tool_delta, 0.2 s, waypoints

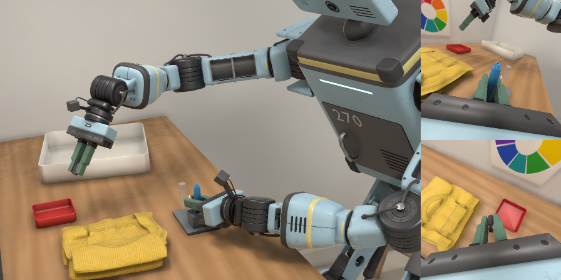R -361 604 1531, -40 79 -47, -85 -12 51, 13. L -83 678 1467, -71 13 69, 70 0 71, 14. Base. Camera 739, -2 34 94, 100 6 0

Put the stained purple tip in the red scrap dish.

R494525519493506517487 L500500500500500500486 B500500500
